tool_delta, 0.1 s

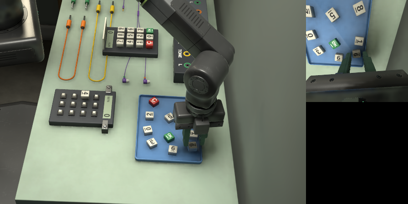R 147 916 709, 0 100 0, 99 0 13, 29. Camera 954, 4 74 67, 100 -5 0

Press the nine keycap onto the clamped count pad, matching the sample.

R500499509500500500500
